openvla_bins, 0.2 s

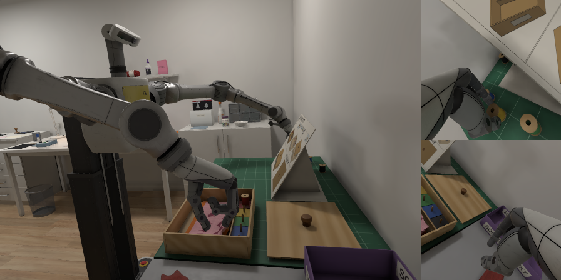R 11 158 493, 8 98 20, 99 -10 13, 10, tips 16 32 134, 17 69 135, 7 47 80, -11 43 71. L 453 63 1352, 8 98 21, -75 -8 66, 10, tips 15 -31 134, 16 -68 135, 7 -47 71, -11 -45 62. Base. Camera 430, -8 -98 -21

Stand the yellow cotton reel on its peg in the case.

128 128 128 128 128 128 25 128 128 128 128 128 128 128 128 128 128 128 128 116 107 125 128 128 128 0 128 128 128 128 128 128 128 127 126 128 128 128 128 128 128
